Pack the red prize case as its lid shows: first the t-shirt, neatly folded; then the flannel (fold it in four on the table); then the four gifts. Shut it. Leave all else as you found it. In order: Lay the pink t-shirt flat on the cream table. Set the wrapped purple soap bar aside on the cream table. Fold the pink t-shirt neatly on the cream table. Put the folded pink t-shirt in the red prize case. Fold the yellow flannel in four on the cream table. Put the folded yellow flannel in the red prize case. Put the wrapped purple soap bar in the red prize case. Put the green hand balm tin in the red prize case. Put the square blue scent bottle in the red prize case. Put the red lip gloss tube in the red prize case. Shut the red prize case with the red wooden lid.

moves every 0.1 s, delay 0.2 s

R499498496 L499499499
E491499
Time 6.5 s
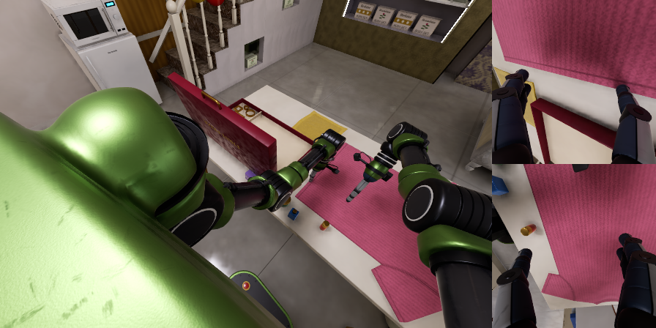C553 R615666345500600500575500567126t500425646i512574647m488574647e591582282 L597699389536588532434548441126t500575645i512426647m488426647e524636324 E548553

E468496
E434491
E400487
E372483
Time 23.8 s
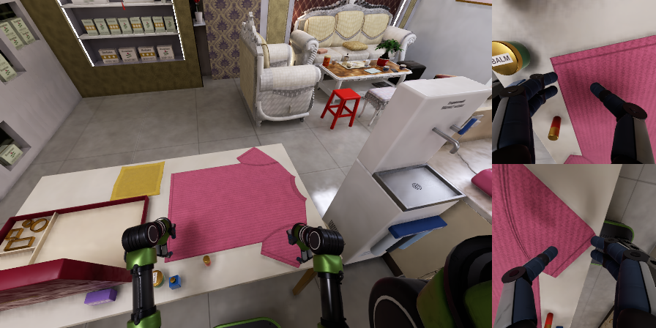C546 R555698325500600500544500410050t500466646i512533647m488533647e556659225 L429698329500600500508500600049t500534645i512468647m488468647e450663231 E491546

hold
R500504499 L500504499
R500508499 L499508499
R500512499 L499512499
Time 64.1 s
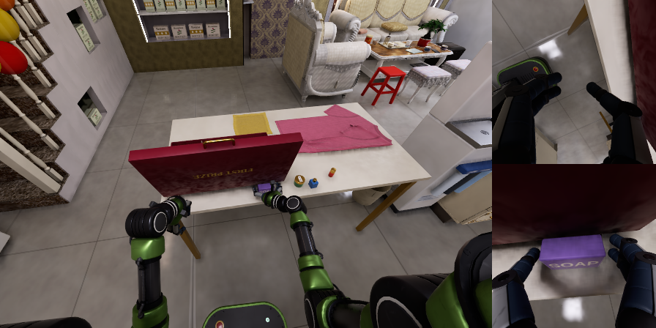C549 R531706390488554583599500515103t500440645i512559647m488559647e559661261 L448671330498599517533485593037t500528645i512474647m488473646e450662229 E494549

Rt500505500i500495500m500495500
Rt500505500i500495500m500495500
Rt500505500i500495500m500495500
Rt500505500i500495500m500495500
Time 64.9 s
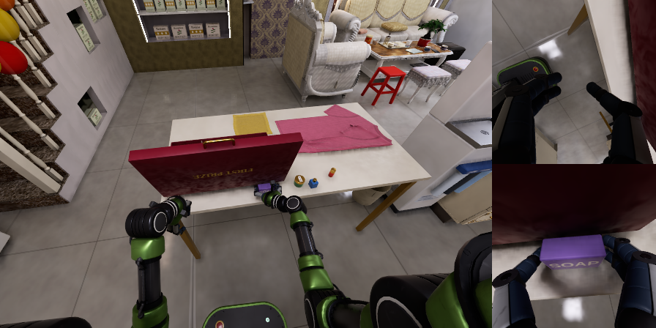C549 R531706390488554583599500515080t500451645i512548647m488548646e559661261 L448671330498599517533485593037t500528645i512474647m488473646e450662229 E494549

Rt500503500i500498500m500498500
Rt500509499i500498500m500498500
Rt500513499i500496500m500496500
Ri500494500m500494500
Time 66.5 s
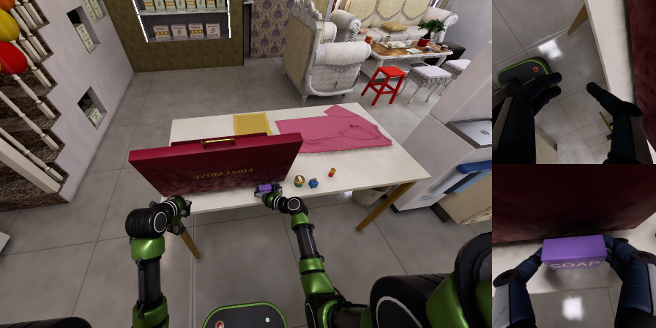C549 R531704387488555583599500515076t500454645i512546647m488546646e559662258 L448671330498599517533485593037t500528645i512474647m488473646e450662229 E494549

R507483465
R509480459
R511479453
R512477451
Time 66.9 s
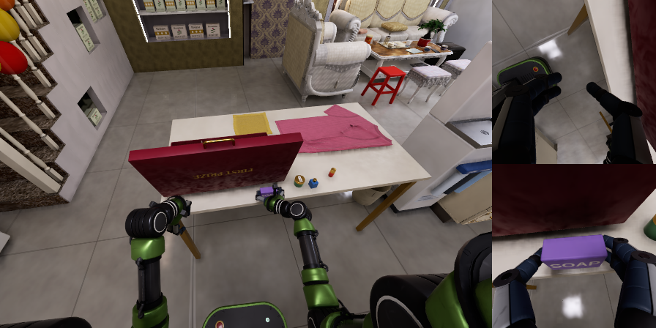C549 R533700377488555583599500515076t500454645i512546647m488546646e559662247 L448671330498599517533485593037t500528645i512474647m488473646e450662229 E494549

R513477451
R513477452
R513478453
R514478453
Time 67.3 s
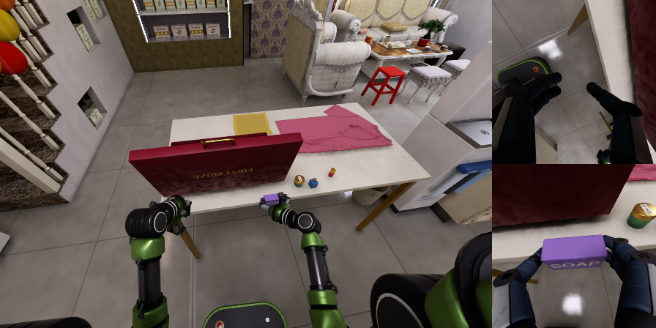C549 R536694365488554583599500515076t500454645i512546647m488546646e559661237 L448671330498599517533485593037t500528645i512474647m488473646e450662230 E494549

R515477452
R514478455
R510483466
R506490480
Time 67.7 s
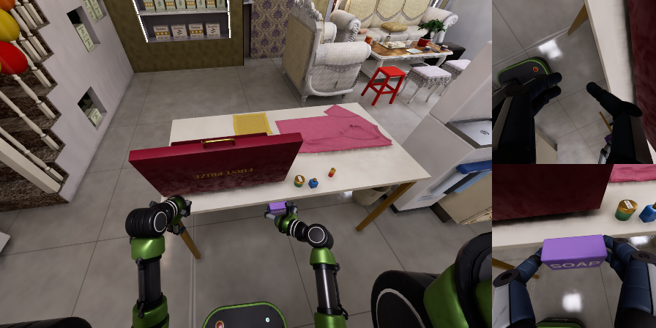C549 R540687351488555583599500515076t500454645i512546647m488546646e557658223 L448671330498599517533485593037t500528645i512474647m488473646e450662230 E494549

hold
hold
hold
hold
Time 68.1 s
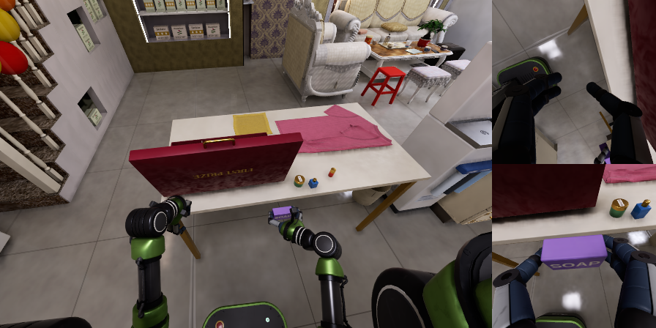C549 R542684344488554583599500515076t500454645i512546647m488546646e554655215 L448671330498599517533485593037t500528645i512474647m488473646e450662230 E494549

hold
B500504500
B500512500
B500522500
B500532500
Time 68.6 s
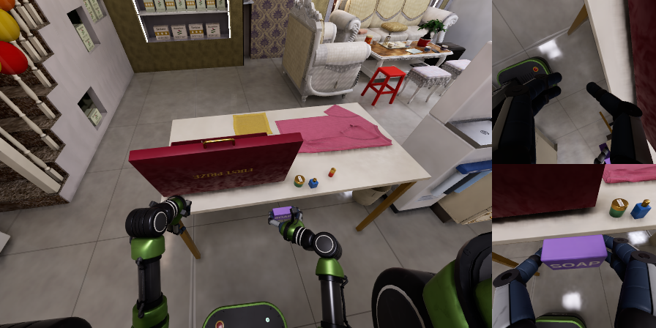C549 R542684344488554583599500515076t500454645i512546647m488546646e553655215 L448671330498599517533485593037t500528645i512474647m488473646e450662230 E494549

B500540501
B500548501
B500555501
B500561500
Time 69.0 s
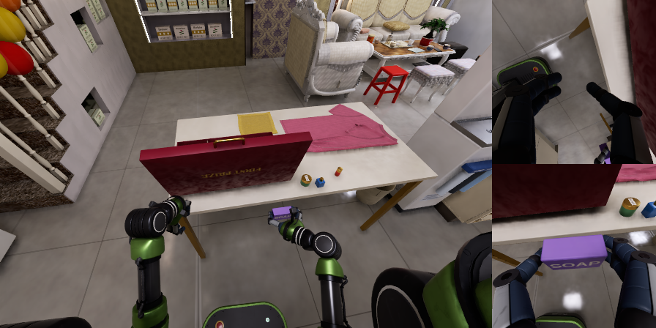C549 R541684344488554583599500515076t500454645i512546647m488546646e553655215 L447671330498599517533485593037t500528645i512474647m488473646e449662230 E494549

B500565500
B500569500
B500571501
B500573501
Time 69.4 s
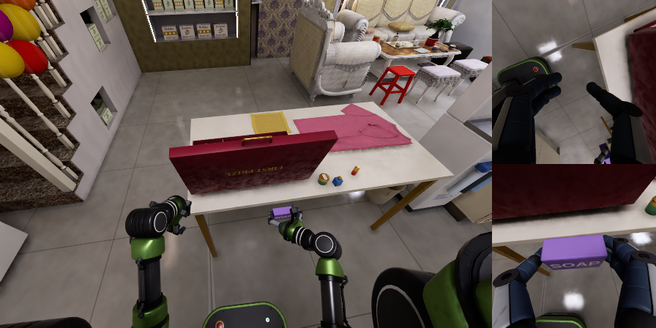C549 R542684344488554583599500515076t500454645i512546647m488546646e553655215 L447671330498599517533485593037t500528645i512474647m488473646e449662230 E494549

B500573501
B500572501
B500569501
B500566500
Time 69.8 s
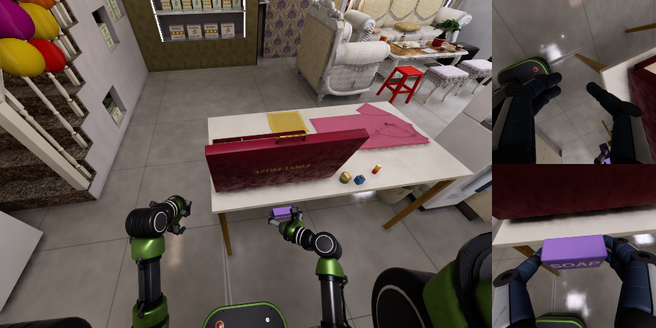C549 R542684344488554583599500515076t500454645i512546647m488546646e554655215 L448671330498599517533485593037t500528645i512474647m488473646e450662230 E494549

B500561500
B500555500
B500548501
B500541501
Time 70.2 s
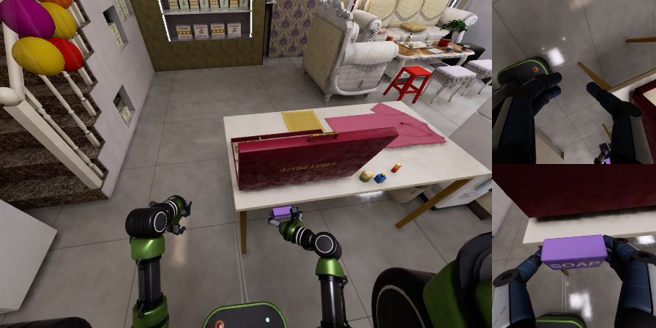C549 R543684344488554583599500515076t500454645i512546647m488546646e554655215 L448671330498599517533485593037t500528645i512474647m488473646e451662230 E494549

B500533501
B500524500
B500514500
B500506499
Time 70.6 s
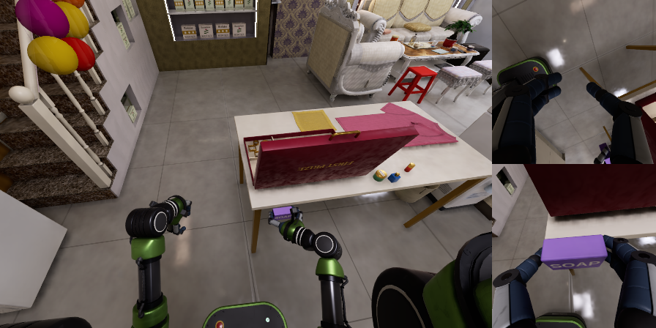C549 R543684344488554583599500515076t500454645i512546647m488546646e555655215 L448671330498599517533485593037t500528645i512474647m488473646e451662230 E494549

B500503497
B500507492
B500513487
B500520482
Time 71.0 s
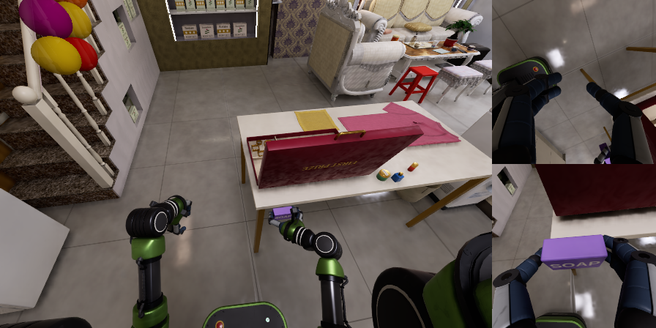C549 R543684344488554583599500515076t500454645i512546647m488546646e554655215 L448671330498599517533485593037t500528645i512474647m488473646e450662230 E494549

B500525478
B501530473
B501534468
B501539463
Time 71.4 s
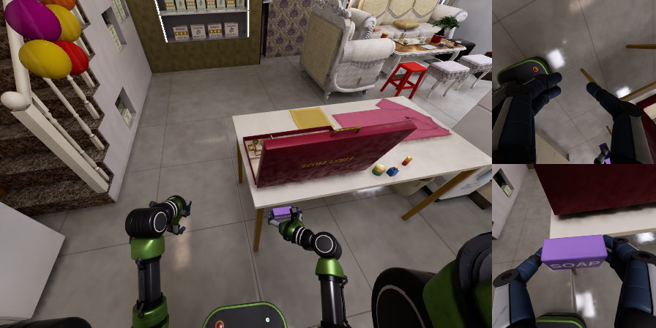C549 R542684344488554583599500515076t500454645i512546647m488546646e552655215 L447671330498599517533485593037t500528645i512474647m488473646e448662230 E494549

B501543459
B502548455
B503552451
B503556447
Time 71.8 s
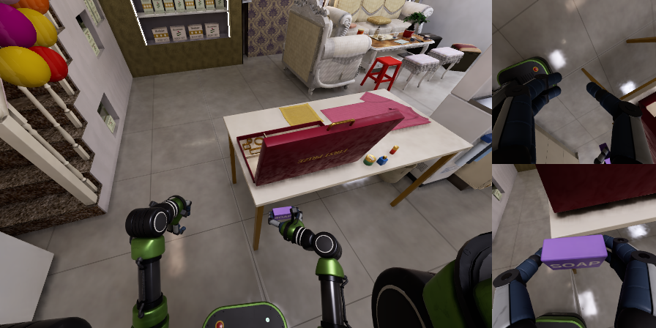C549 R542684344488554583599500515076t500454645i512546647m488546646e553655215 L447671330498599517533485593037t500528645i512474647m488473646e449662230 E494549

B503559444
B503563441
B504566438
B504569436
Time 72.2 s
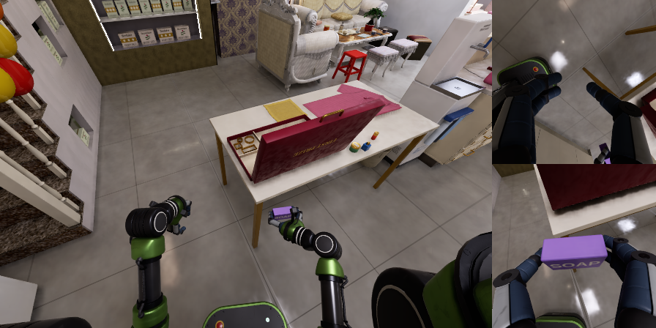C549 R542684345488554583599500515076t500454645i512546647m488546646e554655216 L448671330498599517533485593037t500528645i512474647m488473646e450662230 E494549

B504571433
B505573431
B505574429
B505576429
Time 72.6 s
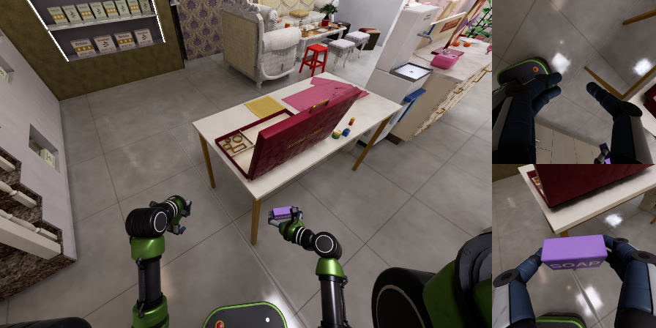C549 R542684345488554583599500515076t500454645i512546647m488546646e553655216 L448671330498599517533485593037t500528645i512474647m488473646e450662230 E494549

B505577428
B505578427
B505577426
B505577427
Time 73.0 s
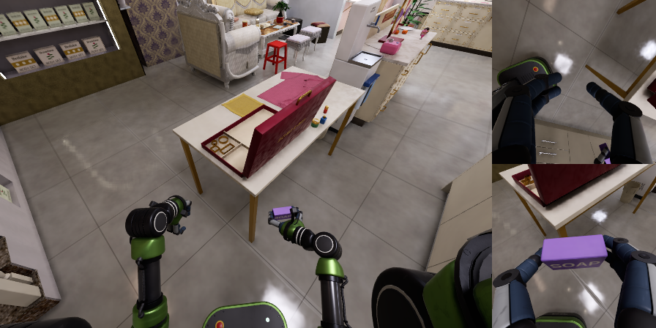C549 R542684345488554583599500515076t500454645i512546647m488546646e553655216 L448671330498599517533485593037t500528645i512474647m488473646e450662230 E494549

B506577427
B505577428
B505575429
B504573431
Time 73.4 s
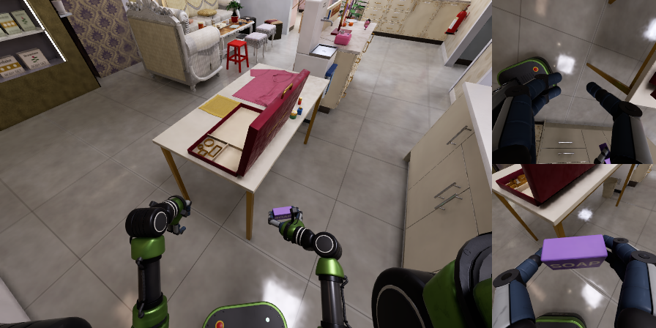C549 R542684345488554583599500515076t500454645i512546647m488546646e554655216 L448671331498599517533485593037t500528645i512474647m488473646e450662230 E494549

B505571433
B504569435
B504567437
B503564440
